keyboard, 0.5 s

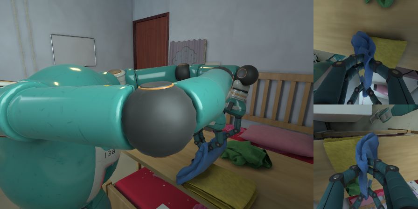R 164 271 531, 0 96 29, -71 -21 67, 3, tips 0 -13 146, 12 8 147, -12 7 148. L 249 271 619, -29 96 -1, 70 21 -68, 4, tips 0 14 146, 12 -9 147, -12 -6 147. Base. Camera 1273, 0 24 97, 100 -1 0

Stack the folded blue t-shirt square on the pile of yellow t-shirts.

R> d10 f8 s13 k1 x3 L> d12 f9 s13 k1 q2 l1 x4
